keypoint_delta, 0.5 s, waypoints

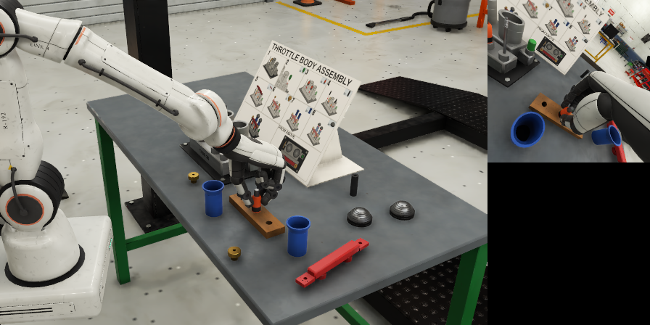R 27 709 1137, 4 100 1, 86 -4 51, 13, tips 21 48 176, 34 82 178, 9 83 177, -14 57 87, -30 57 78. Base. Camera 764, 0 48 88, 100 0 0

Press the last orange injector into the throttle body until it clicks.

R500485500510499506489500494t501510497i499494498m500496498r499502494l499502494 B500500500
